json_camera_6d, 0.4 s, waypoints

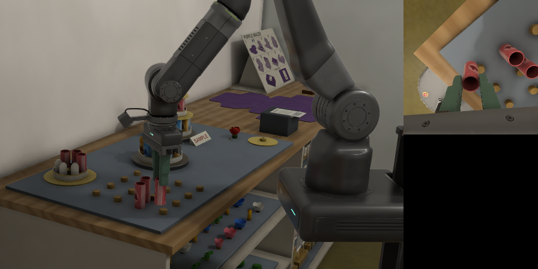R -94 99 1377, -5 96 28, -47 -27 84, 24. Base. Camera 595, 5 -96 -28
{"arm": {"position": [-0.094, 0.099, 1.377], "rotation": [-0.883, 0.093, -0.461, -0.468, -0.268, 0.842], "gripper": 0.024}, "base": [0.000, 0.000, 0.000]}

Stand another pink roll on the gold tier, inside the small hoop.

{"arm": {"position": [-0.142, 0.044, 1.413], "rotation": [-0.810, 0.127, -0.573, -0.585, -0.254, 0.770], "gripper": 0.021}, "base": [0.001, 0.000, 0.000]}
